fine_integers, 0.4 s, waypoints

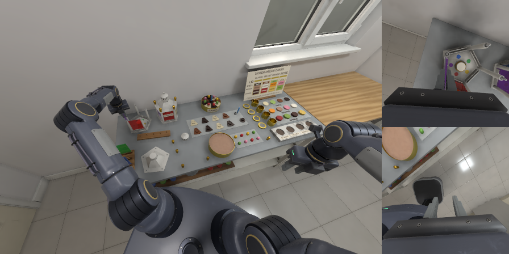R 301 -308 314, 0 0 -100, 0 -100 0, 35. L 525 613 141, 12 13 -98, 70 -72 -1, 3. Base. Head 14 52. Camera 46 19 788, 60 15 -79, 24 -97 0
30141,-30810,31383,31403,14,-20,3538,52505,61277,14092,-28296,-11503,-2397,338,0,0,0,2408,9059

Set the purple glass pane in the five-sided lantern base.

30087,-30865,31386,31408,0,-15,3538,52505,61277,13492,-28424,-11380,-2430,38,-53,-76,4,2408,9059
